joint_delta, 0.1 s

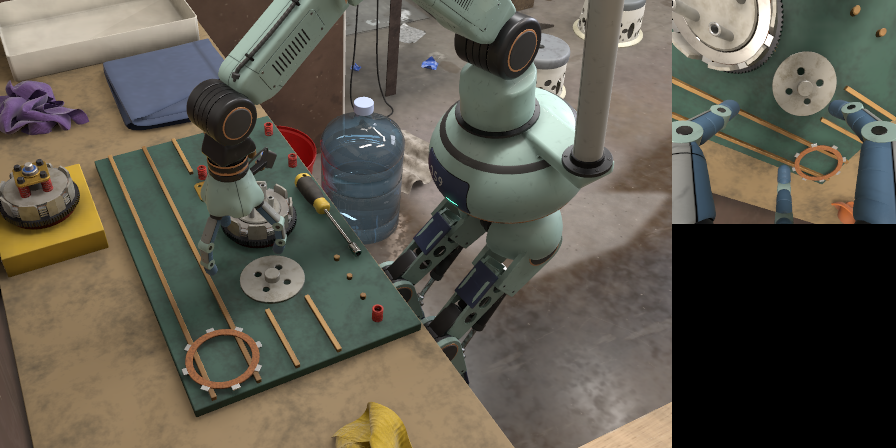R joints -14 33 80 -3 58 -73, 540 140 113, -1 0 -100, 2 100 0, 111, tips 0 -63 147, 55 32 147, -55 32 147. Torso joints 228. Base. Camera 785 989 940, -33 -67 -67, -90 44 0

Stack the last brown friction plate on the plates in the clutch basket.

R467563387497548531501t500500500i500500500m500500500 B500500500
